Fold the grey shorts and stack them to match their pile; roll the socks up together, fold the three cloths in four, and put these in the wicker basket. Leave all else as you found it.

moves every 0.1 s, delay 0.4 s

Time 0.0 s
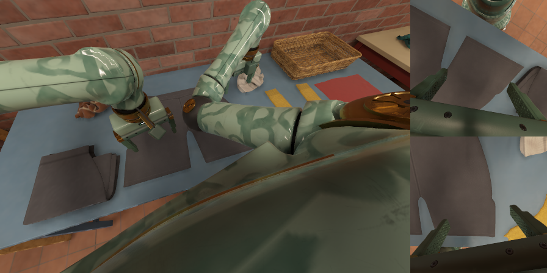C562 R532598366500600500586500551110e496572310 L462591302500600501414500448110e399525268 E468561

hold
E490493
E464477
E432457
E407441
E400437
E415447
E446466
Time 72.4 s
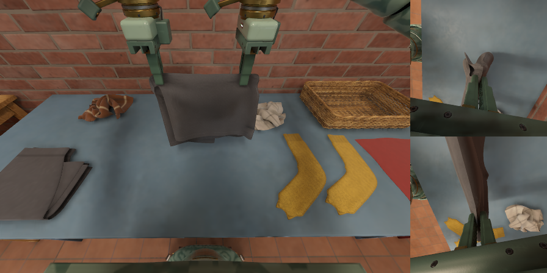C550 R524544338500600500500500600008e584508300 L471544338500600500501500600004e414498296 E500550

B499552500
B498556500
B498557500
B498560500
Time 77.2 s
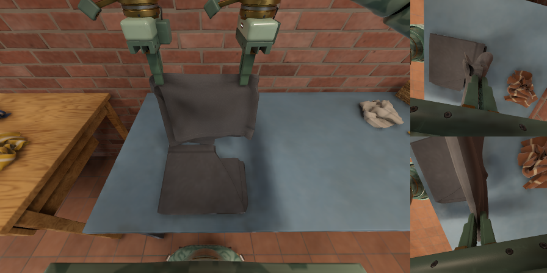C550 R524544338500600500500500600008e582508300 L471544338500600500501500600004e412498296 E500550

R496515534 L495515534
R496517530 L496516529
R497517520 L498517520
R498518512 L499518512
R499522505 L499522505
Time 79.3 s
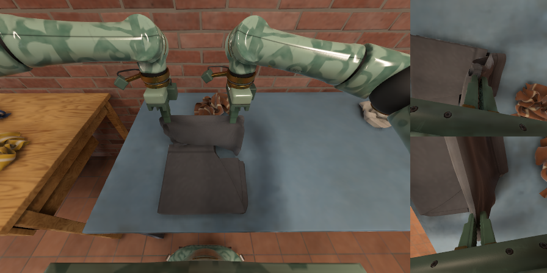C550 R522579334500600500500500600008e588531303 L469579334500600501501499600004e404516300 E500550

R501516474 L500516474
R501516476 L500516476
R500515477 L500515477
R500515478 L500515478
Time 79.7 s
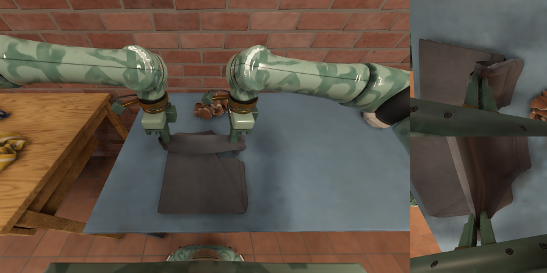C550 R522586322500600500500500600008e591535302 L469586322500600501501499600004e401518299 E500550

R500515478 L500516478
R501514479 L500515479500500501500
R501514480 L500514480
R501514480 L500514480
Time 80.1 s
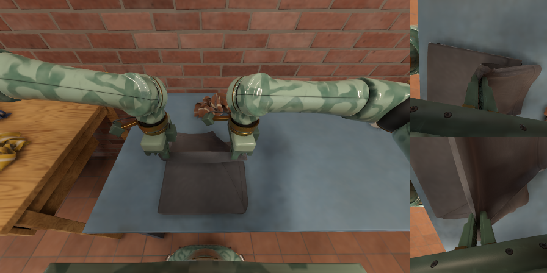C550 R522593312500600500500500600008e593539301 L469593312500600500501500600004e399521299 E500550

R500514480 L499513481
R500513481 L500513481
R500512481 L500513481
R501512481 L500513481
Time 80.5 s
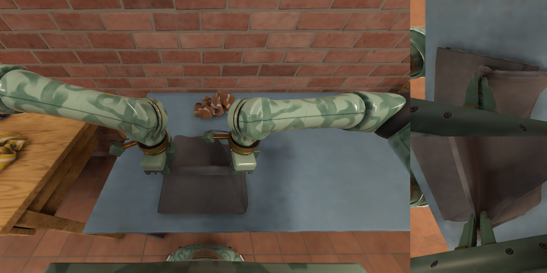C550 R522600303500600500500500600008e594543301 L469600303500600500501500600004e400524300 E500550

R501511483e500514498 L500511483
R500507489e501511499 L500506489
Re500503500 L500502496
R500500499500500500500
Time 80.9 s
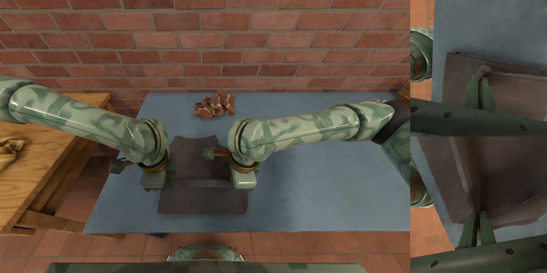C550 R522606295501600500500500600008e593547300 L469606295500600500501500600004e401528301 E500550

hold
hold
hold
R498501494 L497501493
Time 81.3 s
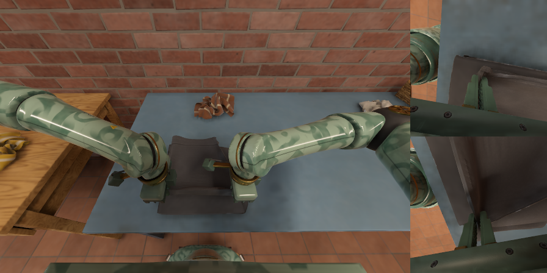C550 R522609290500600500500500600008e593550300 L469610290500600500501500600004e402530302 E500550

R497504487 L496504487
R496505485 L496505485
R497505487 L496505487
R498506489 L497506489
R499507490 L498507491
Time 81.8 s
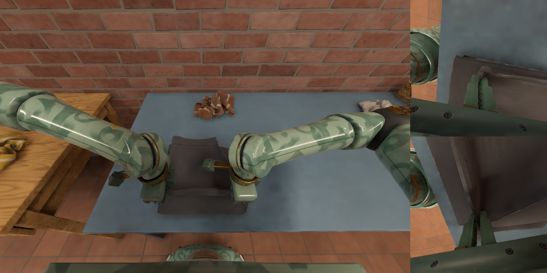C550 R521610289500600500500500600008e592551300 L468610290500600500501500600004e401531302 E500550

R500507492 L499507492
R500507494 L499507494
R500506495 L500505496
hold
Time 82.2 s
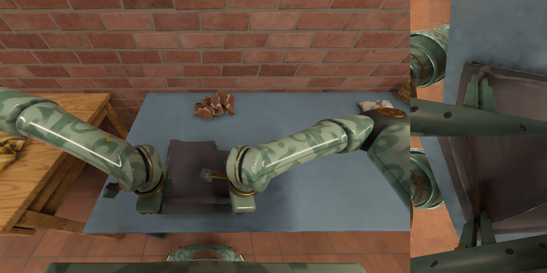C550 R520612284500600501500499600008e590553301 L467612284500600500501500600004e401533302 E500550

hold
hold
hold
hold
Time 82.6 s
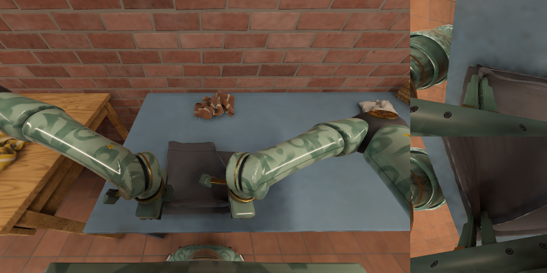C550 R520614282500600502500498600010e589554301 L467615282500600501501499600005e402535303 E500550

R501505497498500500510 L499502498499499500514
R501505497498500500509
L500502498499500500500
R500501500
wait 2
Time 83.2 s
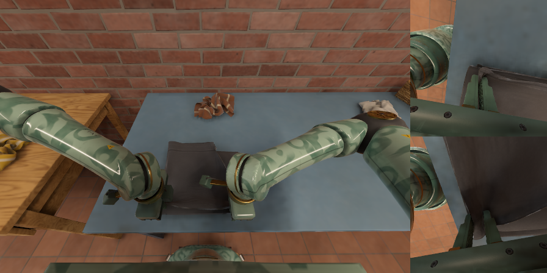C550 R520615282500600501500499600019e589555301 L467615282500600501500499600005e402535302 E500550

R500501500499500500518 L500501500500500500519
L500501501
hold
hold
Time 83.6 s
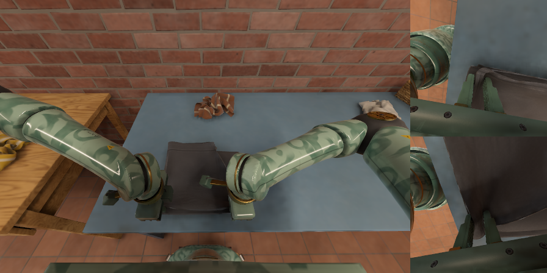C550 R520615282500600501500499600019e589555301 L467615282500600500500500600018e402535303 E500550

R500502502500500500520 L500501502500500500520
hold
hold
hold
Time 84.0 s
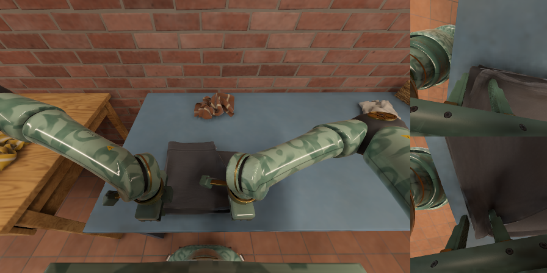C550 R520615282500600500500500600036e589555301 L467615282500600500501500600037e402535303 E500550

hold
R500496501497500500500 L500496501496500500500
R500491501494500500503 L500491501493500500503
R500488501492501500500 L500487501492500500500
R500486501492500500500 L500486500492500500500
R500484500492500500500 L501485500492500500500
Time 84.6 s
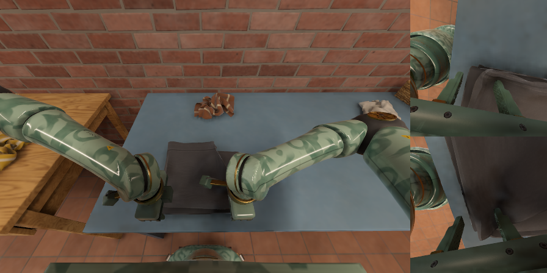C550 R520615282500600500500500600056e589555301 L467615282500600501501499600056e402535303 E500550

R500484502493500500500 L500484502493500500500
R502484508497500500500 L499484508497500500500
R505483514501500500500 L497483513501500500500
R508483520504500500500 L494483520504500500500
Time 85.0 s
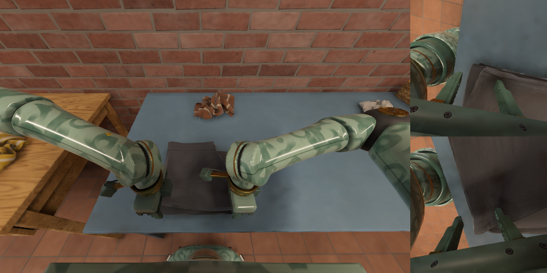C550 R520610282500599490500510599059e591551301 L466610282500599490501510599059e399531301 E500550

R510482525504500500500 L492482526505500500500
R513483528504500499500e513489494 L490483528504500500500
R515484528504500499500 L489484527503500500500
R516486526504500500500 L488486525503500501500
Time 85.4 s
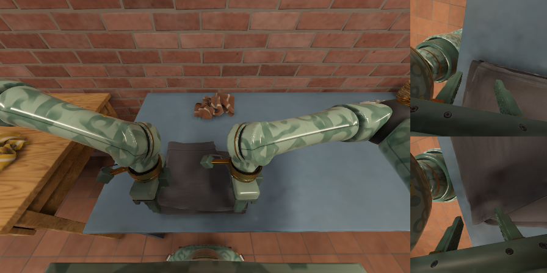C550 R521603285500599485500515599059e593545301 L466603285500599485501515599059e397526299 E500550

R518488524503500500500 L487487524504500501500
R522489524503500500500 L485488524504500500500
R525489524503500500500 L482489523503500500500
R528489523503500500500 L479489523503500500500
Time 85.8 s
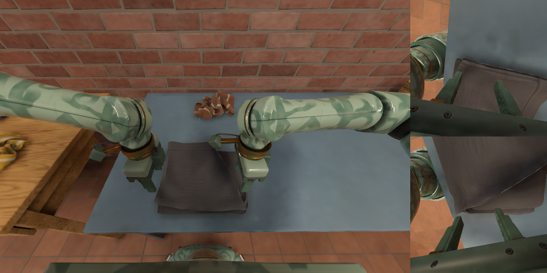C550 R526596297500600491500509600059e599540298 L462596297500600490501510600059e392522295 E500550

R531490523503500500500 L478490523503500500500
R534491524503500499500 L476492523503500500500
R533493522503500499500 L477493521503500501500
R521496514 L485496513
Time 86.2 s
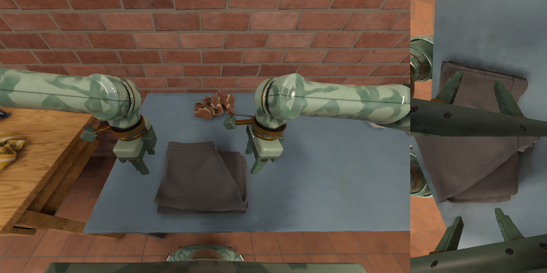C550 R536590307500600495500505600059e606537293 L455590307500600495501505600059e387520290 E500550

L495498504
hold
hold
hold
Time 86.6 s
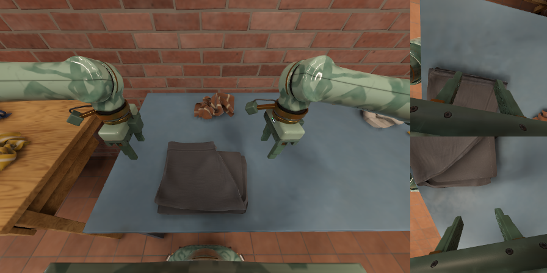C550 R550587317500600499500501600059e615536285 L446587317500600499501501600059e382521285 E500550

hold
hold
hold
hold
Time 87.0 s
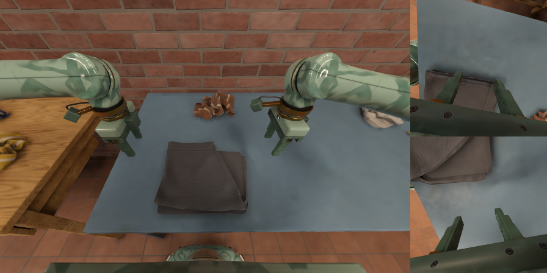C550 R552586318500600500500500600059e616536285 L444586319500600500501500600059e381521285 E500550

R500500500 E493498
E472492
E441482
E408472
E380463
E362457
E356455
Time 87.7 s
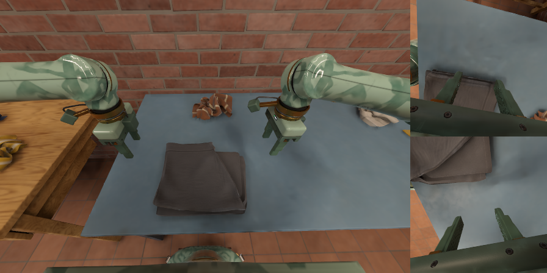C550 R549587320500600500497500600059e614537288 L442586317500600500497500600059e380521281 E498549

E361457
E379463
E407472
E443483
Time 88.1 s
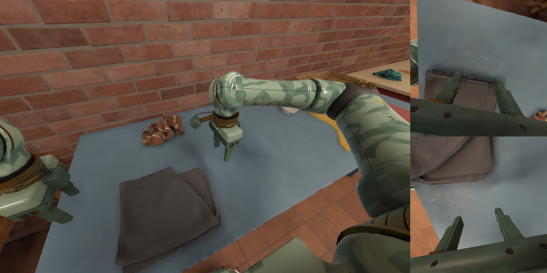C542 R506589332500600500453500588059e578539332 L411589281500600500453500588059e371523222 E472541

hold
hold
hold
hold
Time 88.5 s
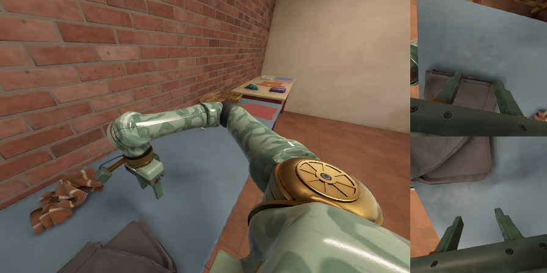C532 R453592319500600500414500551059e514542357 L398592227500600500414500551059e395527155 E441532

hold
hold
hold
B500499500
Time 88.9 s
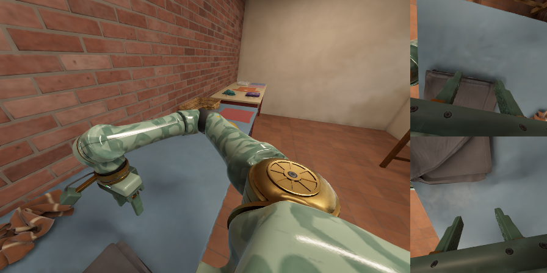C530 R444593314500600500409500542059e501543358 L399593217500600500409500543059e403527145 E435530

B499496501
B499493502
R501499500500500501500 B498491502
B498488502
B497485503
B497482504
B496480504
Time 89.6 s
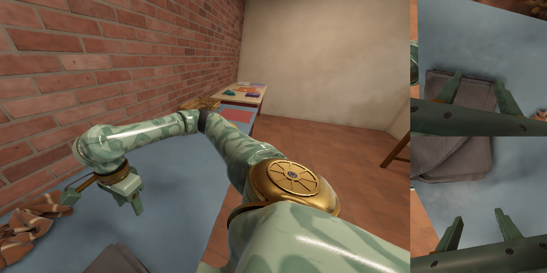C530 R444593314500600500409500542059e502543358 L399593217500600500409500543059e403527146 E435530

B496477504
R501500500 B496475505
B495472506
L500500500 B494469506
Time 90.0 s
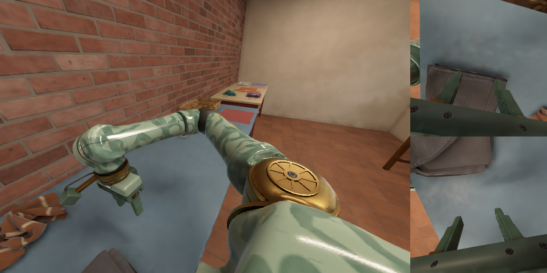C530 R444593314500600500409500542059e502543358 L399593217500600500410500543059e403527146 E435530

B494467506
B494465507
B493462507
B493460508
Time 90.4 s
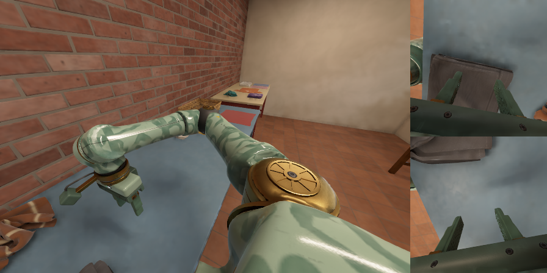C530 R444593314500600500409500542059e502543358 L399593217500600500409500543059e403527146 E435530

B493458508
B492456509
B492454509
B492452510
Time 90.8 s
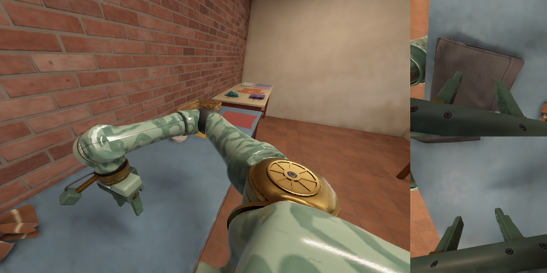C530 R444593314500600500409500542059e502543358 L399593217500600500409500543059e403527145 E435530

B491451510
B491449510
B491447510
B490446510
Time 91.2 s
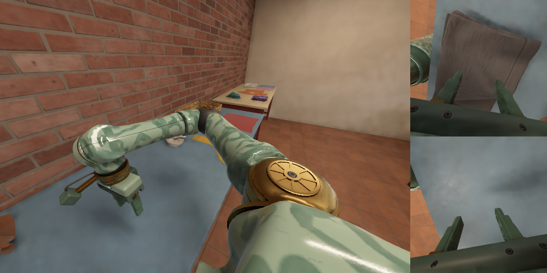C530 R444593314500600500409500542059e502543358 L399593217500600500409500543059e403527146 E435530

B490445511
B490443511
B490443512
B490442512
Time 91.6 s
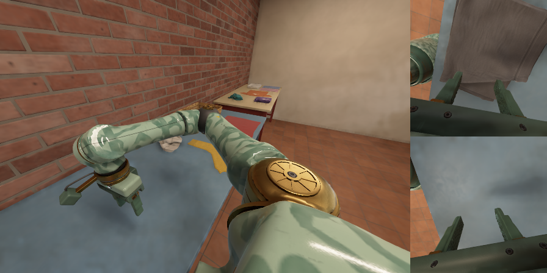C530 R444593314500600500409500542059e502543358 L399593217500600500409500543059e403527146 E435530

B490440512
B490440512
B489439512
B489439512
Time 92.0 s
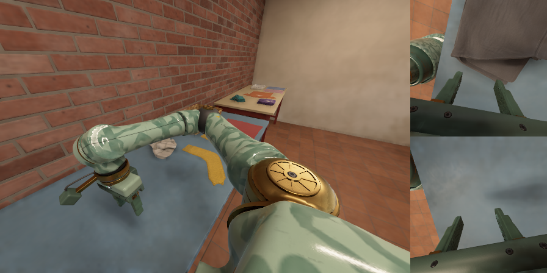C530 R444593314500600500409500542059e503543361 L399593217500600500409500543059e405527148 E435530

B489439512
B490438512
B490439512
B489438512
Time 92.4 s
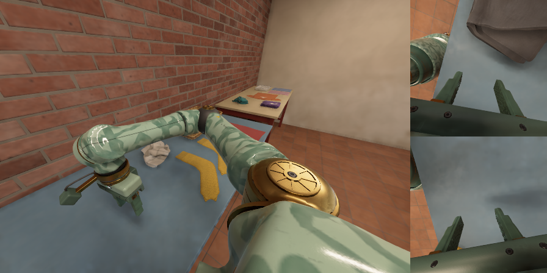C530 R444593314500600500409500542059e503543360 L399593217500600500409500543059e405527147 E435530

B489439512
B489439512
B490439512
B490440512
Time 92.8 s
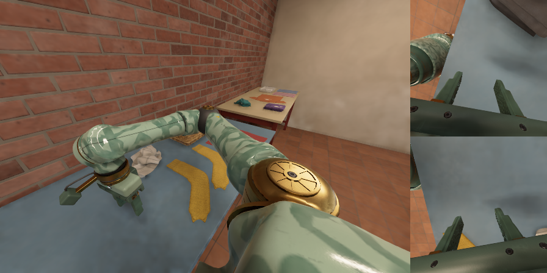C530 R444593314500600500409500542059e503543361 L399593217500600500409500543059e406527147 E435530

B490441512
B489442511
B490442511
B490444511
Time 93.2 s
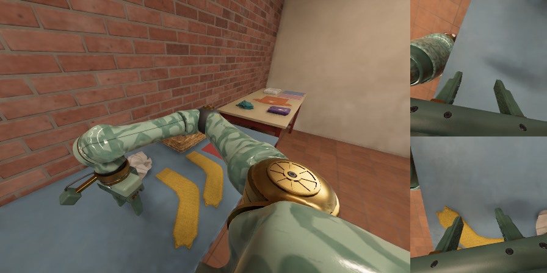C530 R444593314500600500409500542059e501543358 L399593217500600500409500543059e403527145 E435530

B490445511
B491447511
B491447511
B491449510
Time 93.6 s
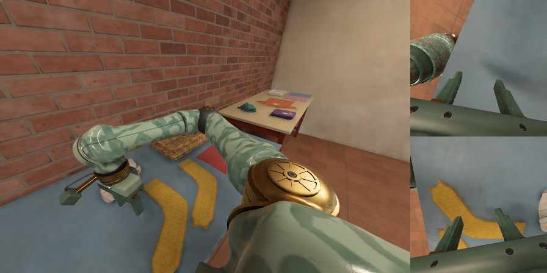C530 R444593314500600500409500542059e501543358 L399593217500600500409500543059e403527145 E435530

B491451509
B492453509
B492456509
B493457509
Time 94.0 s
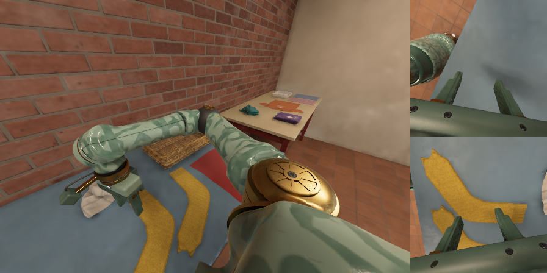C530 R444593314500600500409500542059e502543358 L399593217500600500409500543059e403527146 E435530

B493459508
B493460507
B493463507
B494466507
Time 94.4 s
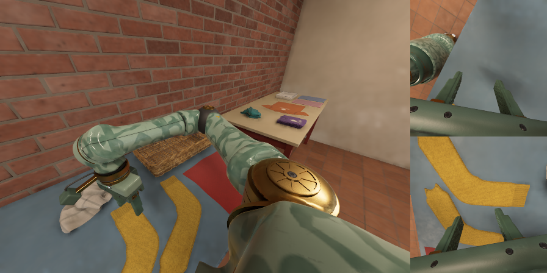C530 R444593314500600500409500542059e502543358 L399593217500600500409500543059e403527145 E435530

B494468507
B495470506
B495473505
B496476505
